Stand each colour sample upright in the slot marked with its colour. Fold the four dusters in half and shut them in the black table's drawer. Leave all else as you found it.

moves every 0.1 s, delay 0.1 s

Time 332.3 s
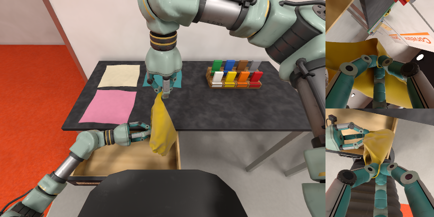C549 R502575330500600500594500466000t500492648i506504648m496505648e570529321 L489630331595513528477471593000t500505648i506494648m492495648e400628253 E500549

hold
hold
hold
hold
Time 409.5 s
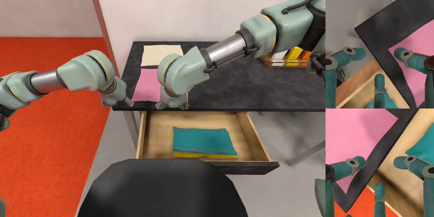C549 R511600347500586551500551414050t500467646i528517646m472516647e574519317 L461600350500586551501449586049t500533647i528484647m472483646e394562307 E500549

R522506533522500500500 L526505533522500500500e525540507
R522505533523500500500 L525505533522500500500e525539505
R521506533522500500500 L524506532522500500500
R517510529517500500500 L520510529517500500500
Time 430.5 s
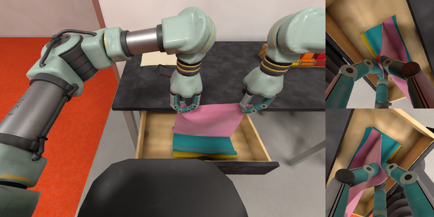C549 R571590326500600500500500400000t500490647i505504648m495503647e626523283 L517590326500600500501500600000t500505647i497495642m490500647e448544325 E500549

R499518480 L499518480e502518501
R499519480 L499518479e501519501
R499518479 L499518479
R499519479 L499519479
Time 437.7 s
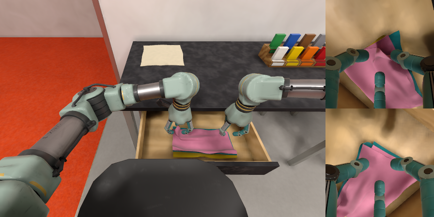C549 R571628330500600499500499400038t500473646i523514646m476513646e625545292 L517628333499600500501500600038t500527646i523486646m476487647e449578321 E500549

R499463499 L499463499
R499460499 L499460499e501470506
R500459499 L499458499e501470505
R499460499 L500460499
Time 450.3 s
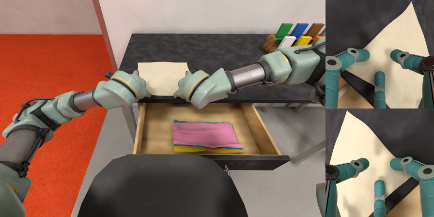C549 R526597361501563577500577437038t500473647i523513647m477513647e592540316 L476597362500563578500422563038t500527646i523487647m477487646e411583312 E500549

R500502477 L500503478
R500502480i503507501 L501503481m498491501
R500502485 L501503485i503490501
R500501489 L501502488
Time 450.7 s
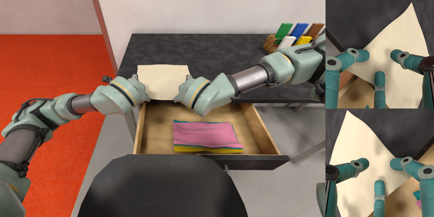C549 R526597355501563577500577437038t500473647i523513647m477513647e591538316 L476596356500563578499422563038t500527646i523487647m477487647e411583312 E500549

R501499493m499508501 L500500492
R501496495 L500497495
R501492497 L501493497
R500490497 L501491497m498493501e499485505
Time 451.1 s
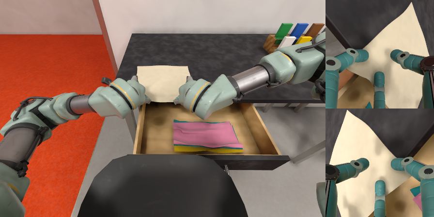C549 R526596353501564577500577436039t500473647i523515647m477515647e591537316 L476596354500563577500423563039t500527646i523485647m477485647e411581312 E500549

R500491498i502502501m498504501 L500492498
Ri499497500m499499500 L500494498i501497501m498499500
Ri498494499m500494499 Li499504500m501506499
Rm501494499 Li498508499m502507499
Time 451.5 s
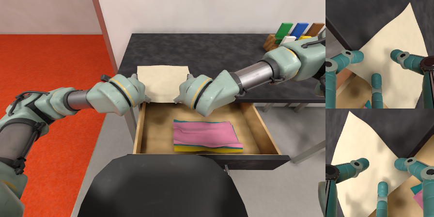C549 R526594352501564577500577436044t500473647i526519648m475520648e591535316 L476594353500564577500423564047t500527646i526478648m475479648e410577314 E500549

Rm501495499 Li498508499m502506499
hold
hold
Lm500501500
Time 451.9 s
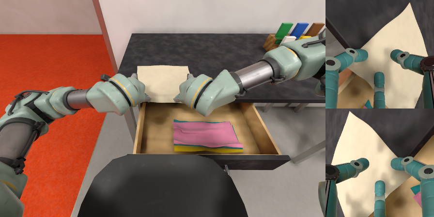C549 R526593352501564577500577436039t500473647i524514647m476514647e591535316 L476594353500564577500423564039t500527646i524486647m476486647e410577314 E500549

R500499501 L500498500
hold
hold
R500499500
hold
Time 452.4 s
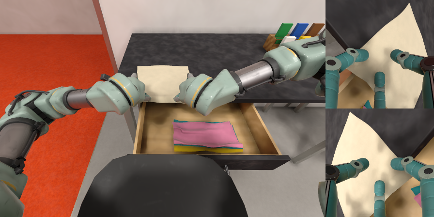C549 R526594353501564577500577436039t500473647i524514647m476514646e592535316 L476594354500564577500423564039t500527646i524486647m476486647e410577314 E500549

hold
L501499499
R499499498t500494500i505503500m495503500 L501498498t500506500i505497500m495497500
R499497495500499501500t500485500i512507500m488507500 L500497495t500514500i512493500m488493500
R498496490t500481500i516509500m484509500 L499495490500501501500t500518500i516491500m484491500
R497495485t500486500 L500495484t500514500e497483503
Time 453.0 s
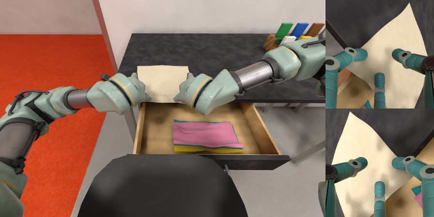C549 R526594353501564577500577436048t500467647i527516647m472516647e592535316 L477594354500564577500423564048t500533647i528484647m473484647e410576314 E500549

R496496480 L502496480e498473506
R496499479 L503499478e500467507
R496504479 L504504478499500500500e502471507
R496509483 L504509481
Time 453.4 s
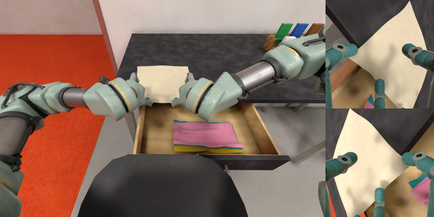C549 R525593348500564577500577436076t500454647i540523647m460523646e590533316 L477593349500564577501423564076t500546647i540477647m460477647e410569315 E500549

R496514486 L504513485
R496517491 L504516490
R496518495 L504517494
R496518498 L504518497
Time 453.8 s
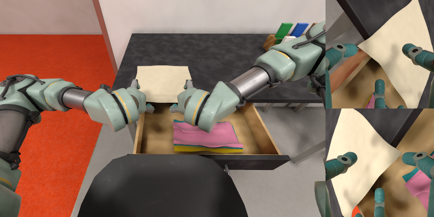C549 R523597343500564577500577436076t500454647i540523647m460523646e586534318 L478597344500564576501424564076t500546647i540477647m460477647e411565317 E500549

R496517500 L504517500
R496515502 L504515502
R497512505 L504512505
R498509508 L503509508
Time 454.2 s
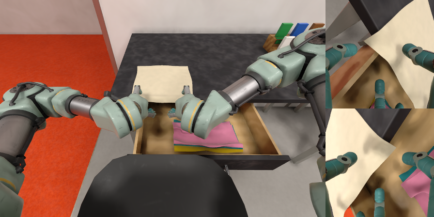C549 R522603343500564577500577436076t500454647i540523647m460523646e583539320 L479603343500565576501424565076t500546647i540477647m460477647e412571316 E500549

R499506510 L502507510
R500504513 L501504512
R500502514 L500501514
R500500514 L500499514e497509496
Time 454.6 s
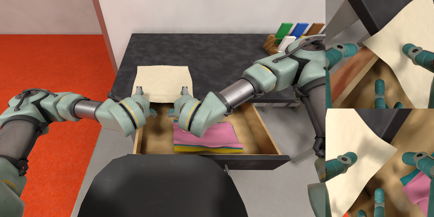C549 R522606346500564577500577436076t500454647i540523647m460523646e584543320 L480606347500565576501424565076t500546647i540477647m460477647e412576315 E500549

R500499513500500500500 L500499513
R500499510 L500499509
R500498507 L500499507
hold
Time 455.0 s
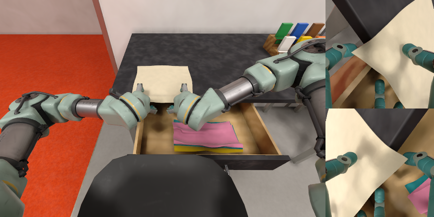C549 R522606351500564577500577436076t500454647i540523647m460523646e586544319 L480606351500565576501424565076t500546647i540477647m460477647e411578314 E500549

hold
L500498499
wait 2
R501498498t500505500i496497500m504498500 L500497498t500495500i496503500m504502500
R501497497 L499496497501500499500
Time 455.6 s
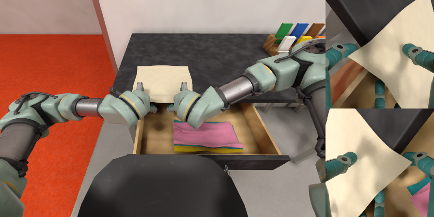C549 R522606352500564577500577436076t500454647i540523647m460523646e586544319 L480606353500565576501424565076t500546647i540477647m460477647e411578314 E500549

R502495496t500505500m504498500 L498494496t500495500i496503500m504502500
R503495496t500505500i496498500m504498500 L497494495t500495500i495502500m504503500
R504495496t500505500i495498500m504498500 L497494495t500495500i495502500m504503500
R504495496t500505500m504498500 L497495495t500495500i495502500m504503500
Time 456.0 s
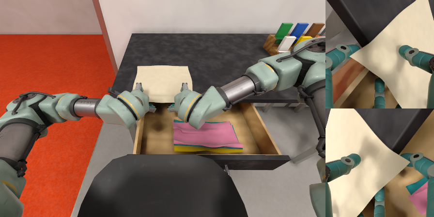C549 R522605351500564577500577436065t500460647i535520647m464521647e587543319 L479605352501564577500423564065t500540647i535480647m465480647e410577313 E500549

R504495496t500505500i496498500m504498500 L497495496t500495500i495503500m505502500
R504495497t500505500i496497500m504497500 L496495497t500495500i495503500m505502500
R504495497t500505500i496497500m504497500 L496495497t500495500i495503500m505502500
R504495498t500505500i496497500m504497500 L496495497t500495500i495503500m505503500
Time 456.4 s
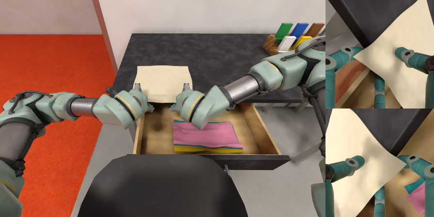C549 R524604351500564577500577436054t500466647i531518647m469518647e588542318 L478604351501564577500423564052t500534647i529483647m470482647e409576313 E500549

R503495497t500505500i496498500m504498500 L497495497t500495500i495503500m504503500
R503495498t500505500i495497500m504498500 L497494497t500495500i495503500m504503500
R503494497t500505500i495496500m505497500 L497494497t500495500i495503500m505503500
R504494498t500505500i495496500m504498500 L496494498t500495500i495503500
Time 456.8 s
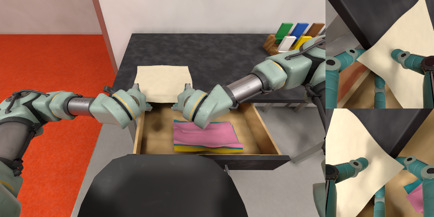C549 R525603350500564577500577436044t500472647i526516647m473516647e589541318 L477603350501564577500423564040t500528647i524486647m475486647e408575313 E500549

R504495498t500505500i495496500m504498500 L496495498t500495500i495503500m505503500
R504495498t500505500i495496499m504498500 L496495498t500495500i495503500m505503500
R504495498t500505500i495496499m504497500 L497495497t500495500i495504500m505503500
R503495498t500505500i495496499m504497500 L497495497t500495500i495504499m505503500
